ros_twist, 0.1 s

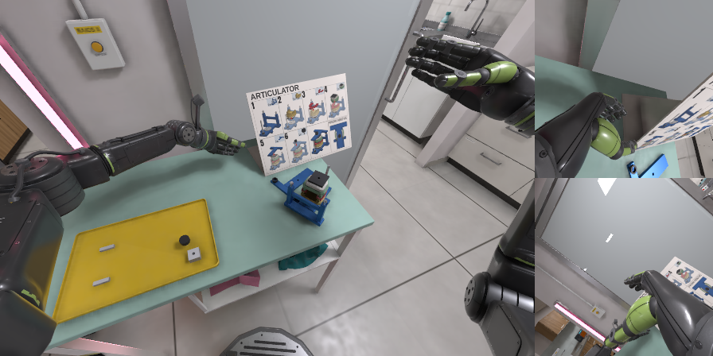R 473 -228 461, 10 99 10, 99 -11 12, 96, tips 15 -12 123, 21 106 124, 4 106 125, -13 107 122, -28 104 102. L 686 141 120, 19 -88 -43, -75 -41 52, 50, tips 15 -15 125, 21 -79 125, 4 -79 125, -13 -80 121, -27 -81 109. Base. Camera 104 5 568, 69 5 -73, 7 -100 0

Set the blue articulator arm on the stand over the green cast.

right_twist: {linear: {x: 0.000, y: 0.000, z: 0.000}, angular: {x: 0.00, y: 0.00, z: 0.00}}
right_gripper: {position: 0.096}
right_thumb: {thumb_x: 0.000, thumb_y: 0.000, thumb_z: 0.000}
right_index: {index_x: 0.000, index_y: 0.000, index_z: 0.000}
right_middle: {middle_x: 0.000, middle_y: 0.000, middle_z: 0.000}
right_ring: {ring_x: 0.000, ring_y: 0.000, ring_z: 0.000}
right_little: {little_x: 0.000, little_y: 0.000, little_z: 0.000}
left_twist: {linear: {x: 0.005, y: -0.089, z: 0.009}, angular: {x: 0.01, y: -0.04, z: 0.00}}
left_gripper: {position: 0.050}
left_thumb: {thumb_x: 0.000, thumb_y: 0.000, thumb_z: 0.000}
left_index: {index_x: 0.000, index_y: 0.000, index_z: 0.000}
left_middle: {middle_x: 0.000, middle_y: 0.000, middle_z: 0.000}
left_ring: {ring_x: 0.000, ring_y: 0.000, ring_z: 0.000}
left_little: {little_x: 0.000, little_y: 0.000, little_z: 0.000}
cmd_vel: {linear: {x: 0.000, y: 0.000}, angular: {z: 0.00}}
